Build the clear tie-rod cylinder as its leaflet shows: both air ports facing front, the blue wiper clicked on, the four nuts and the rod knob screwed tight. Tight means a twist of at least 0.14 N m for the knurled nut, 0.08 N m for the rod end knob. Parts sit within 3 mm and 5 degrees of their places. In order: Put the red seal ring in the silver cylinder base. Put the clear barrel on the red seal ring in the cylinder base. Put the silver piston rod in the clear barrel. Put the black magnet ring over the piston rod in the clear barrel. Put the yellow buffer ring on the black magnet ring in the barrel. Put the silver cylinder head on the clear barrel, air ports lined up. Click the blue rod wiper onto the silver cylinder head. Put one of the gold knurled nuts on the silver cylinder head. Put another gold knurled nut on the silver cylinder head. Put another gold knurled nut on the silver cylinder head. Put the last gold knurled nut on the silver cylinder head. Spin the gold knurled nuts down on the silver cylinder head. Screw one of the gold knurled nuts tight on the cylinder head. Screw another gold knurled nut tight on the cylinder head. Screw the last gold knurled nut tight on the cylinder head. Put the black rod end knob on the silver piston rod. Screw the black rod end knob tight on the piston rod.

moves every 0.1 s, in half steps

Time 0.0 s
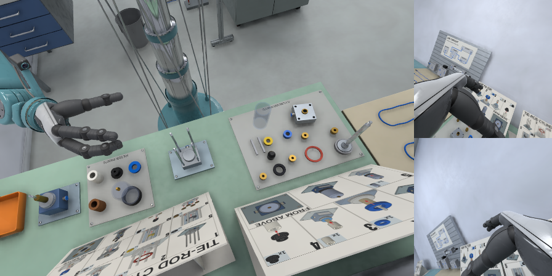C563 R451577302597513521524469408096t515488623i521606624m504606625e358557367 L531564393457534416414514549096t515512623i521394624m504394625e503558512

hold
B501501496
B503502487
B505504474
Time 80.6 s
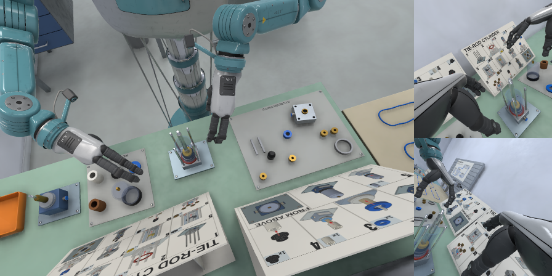C563 R440616295546588489571456445096t515488623i521606624m504606625e373580377 L491621323470595497490500599074t515495625i523407626m506407625e554594400

L593538534501502488500m500498500e579452550
L595540533503502487500t500504500
L593540534502500486500
L591536535500500487500
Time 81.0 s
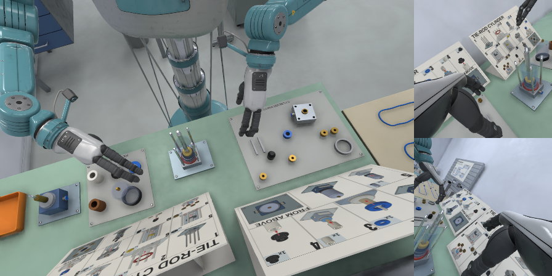C563 R440616295546588489571456445096t515488623i521606624m504606625e373580377 L511630330479598498491500600082t515502624i524404626m506405625e569583410

L591534535501502488500
L594536536501502488500
L594540536503500487500
L593540534503500487500
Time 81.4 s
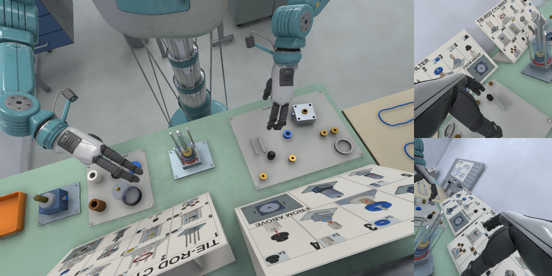C563 R440616295546588489571456445096t515488623i521606624m504606625e373580377 L531637338487599499492500600082t515502625i524404626m506405625e578571420

L593540534500500487500
L594538536500502487500e521454528
L591536535501502488500
L584532530501500488500
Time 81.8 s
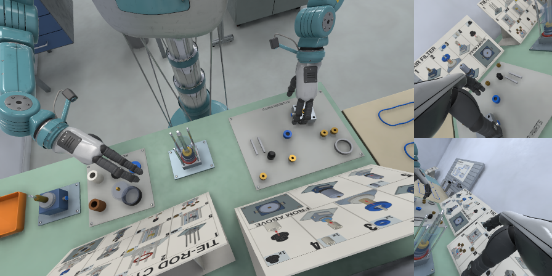C563 R440616295546588489571456445096t515488623i521606624m504606625e373580377 L551645345495600499493500600082t515502625i524404626m506405625e583562425

L566526525502500490500
L545516518
L525508510
hold
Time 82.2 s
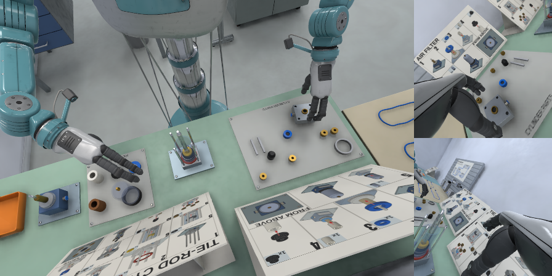C563 R440616295546588489571456445096t515488623i521606624m504606625e373580377 L561649349499600500494500600082t515502625i524404626m506405625e584559428

hold
L500500500
hold
hold
L499514498499500498500
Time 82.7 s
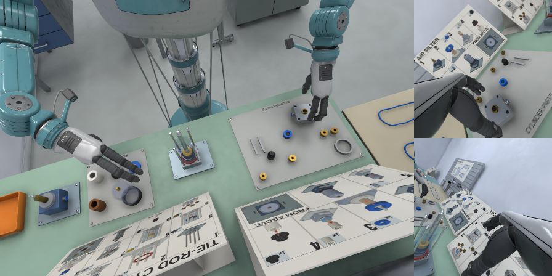C563 R440616295546588489571456445096t515488623i521606624m504606625e373580377 L561649349500600500493500600082t515502625i524404626m506405625e584559428

L498530496
L496544497500502500500
L496546497
L496540497
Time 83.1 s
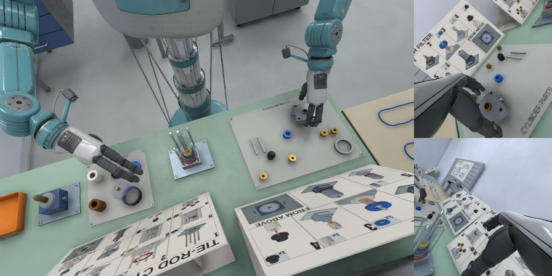C563 R440616295546588489571456445096t515488623i521606624m504606625e373580377 L561658349500600500494500600082t515502625i524404626m506405625e581565427

L499526498
L500514500
L500504500
hold
hold
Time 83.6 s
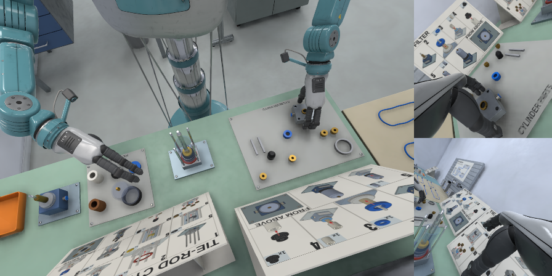C563 R440616295546588489571456445096t515488623i521606624m504606625e373580377 L561661349500600500494500600082t515502625i524404626m506405625e579568427

hold
Lt500496500i500504500m500505500
hold
Lm500505500
Lt500497500i500504500m500505500
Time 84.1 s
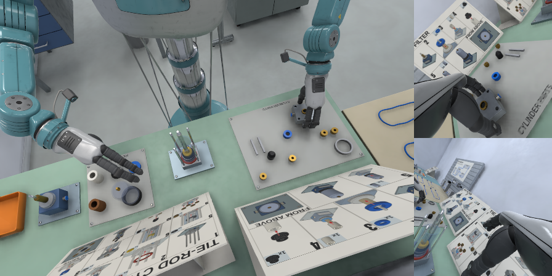C563 R440616295546588489571456445096t515488623i521606624m504606625e373580377 L561661349500600500494500600074t515498625i524408626m506410625e579568427

Lt500497500m500505500
Lt500497500i500503500m500505500
Lt500497500i500504500m500505500
Lt500497500m500505500
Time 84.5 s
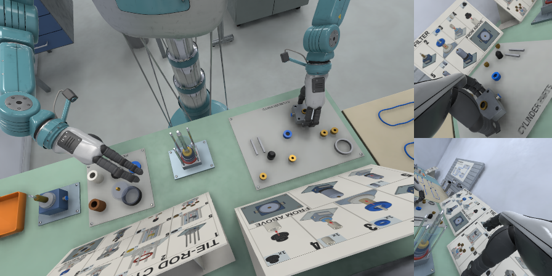C563 R440616295546588489571456445096t515488623i521606624m504606625e373580377 L561661349500600500494500600065t515495625i524413626m506416625e579568427

Lt500497500i500504500m500505500
Lt500497500i500504500m500505500
Lt500497500i500504500m501500500
Lt500496500i500504500m500499500
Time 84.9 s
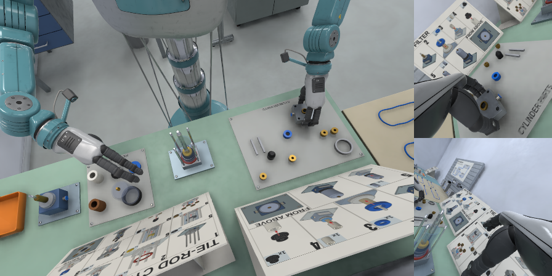C563 R440616295546588489571456445096t515488623i521606624m504606625e373580377 L561661349500600500494500600059t515492625i523418626m507419625e579568427

Lt500501500i500504500
Li500505500
Lt500495500i500502500m500503500
Lt501484499i500506499m500508499
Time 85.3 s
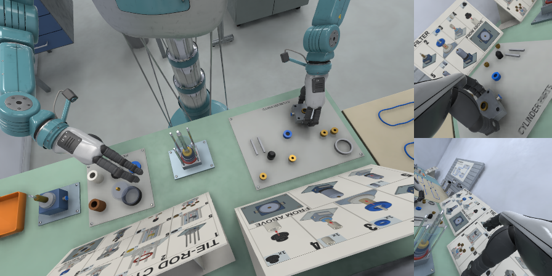C563 R440616295546588489571456445096t515488623i521606624m504606625e373580377 L561661348500600500494500600057t515492625i524420626m506419625e579568427

Lt501473496i499510498m500512497
Lt502473496i499512498m500512497
Lt502472495i499515498m500514497
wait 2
L500482500
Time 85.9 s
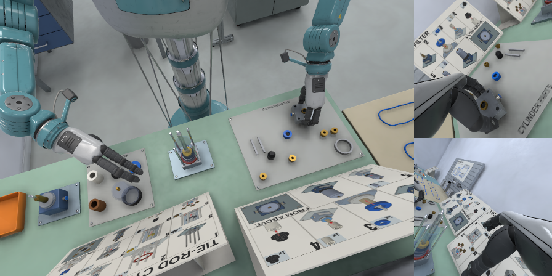C563 R440616295546588489571456445096t515488623i521606624m504606625e373580377 L561660349500600500494500600054t516489624i524420625m507420625e579568427

L495462498500502500500
L475444490500512500500
L448438481500522500500
L426438472500530500500e528464448
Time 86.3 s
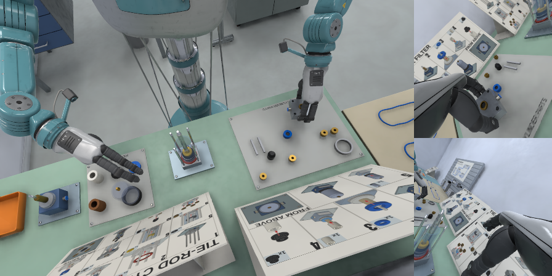C563 R440616295546588489571456445096t515488623i521606624m504606625e373580377 L554649346500600500505500600054t516489624i524420625m507420625e583561425

L410442467500536500500e526468431
L404446465500538500500
L404448465500540500500
L405448467500540500500
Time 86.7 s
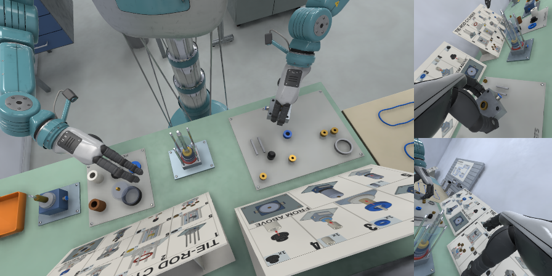C563 R440616295546588489571456445096t515488623i521606624m504606625e373580377 L534638339501600500532500595054t516489624i524420625m507420625e587557410

L407448466501540502500
L405448467501540502500
L405448467501540502500
L405448467500540500500
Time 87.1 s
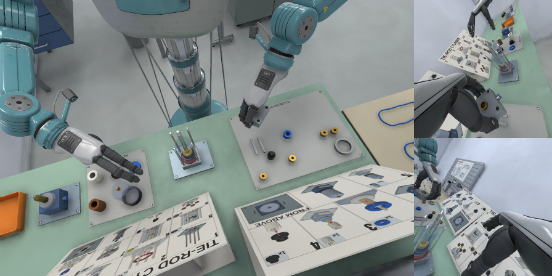C563 R440616295546588489571456445096t515488623i521606624m504606625e373580377 L514628332501600500558499582054t516489624i524420625m507420625e584561397

L406446469500540500500
L405446467499538503500
L406446464499538503500
L408446463501540502500
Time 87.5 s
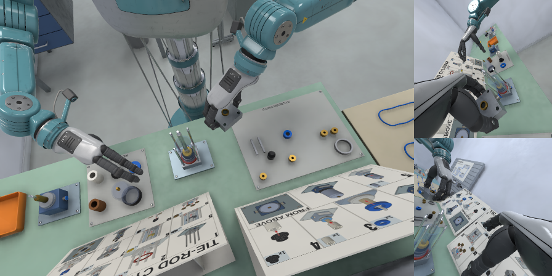C563 R440616295546588489571456445096t515488623i521606624m504606625e373580377 L495617325501600500578500562054t516489624i524420625m507420625e575570383

L408446463500540500500
L404448465500538500500
L404452470500538500500
L414468471501534502500
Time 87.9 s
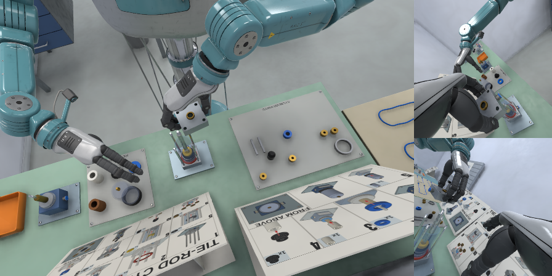C563 R440616295546588489571456445096t515488623i521606624m504606625e373580377 L475607318501600500593499538054t516489624i524420625m507420625e559574365

L429490475499528503500
L458510483498518501500
L486520494
L499516498
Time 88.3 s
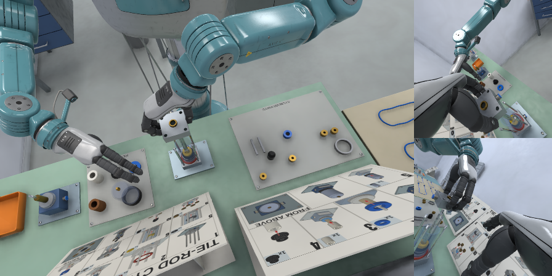C563 R440616295546588489571456445096t515488623i521606624m504606625e373580377 L468609315501600500596499528054t516489624i524420625m507420625e549575358

hold
hold
hold
hold
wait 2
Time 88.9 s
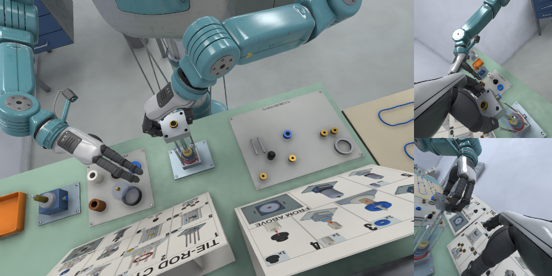C563 R440616295546588489571456445096t515488623i521606624m504606625e373580377 L468610315501600500596500528054t516489624i524420625m507420625e549575359

L502506499
L504514498
L504520500501500502500
L503520501
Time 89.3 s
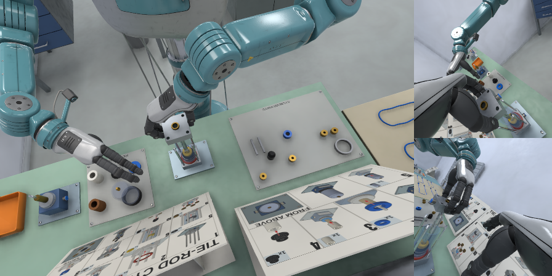C563 R440616295546588489571456445096t515488623i521606624m504606625e373580377 L468612315500600500596500528054t516489624i524420625m507420625e550576360

L500518500
L497518499
L498522501
L499526503
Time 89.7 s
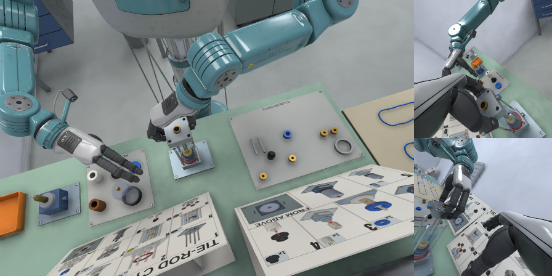C563 R440616295546588489571456445096t515488623i521606624m504606625e373580377 L468617315500600500596500528054t516489624i524420625m507420625e549577361

L498526501
L500522500
L500512500
hold
